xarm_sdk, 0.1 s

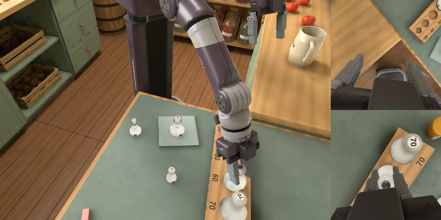R 696 -247 78, 42 -3 -91, -9 -100 -1, 31. L 439 88 247, 41 -11 -91, -26 -97 0, 94. Camera 844 -586 657, -57 39 -73, 56 83 0
right.set_servo_cartesian([696.3, -246.9, 77.6, -179.7, -24.9, -5.3])
right.set_gripper_position(279)
left.set_servo_cartesian([438.7, 88.2, 246.8, -179.9, -24.8, -15.0])
left.set_gripper_position(850)

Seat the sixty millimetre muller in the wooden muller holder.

right.set_servo_cartesian([695.4, -247.0, 72.2, -179.7, -24.9, -5.4])
right.set_gripper_position(0)
left.set_servo_cartesian([438.5, 88.2, 246.8, -179.9, -24.8, -15.0])
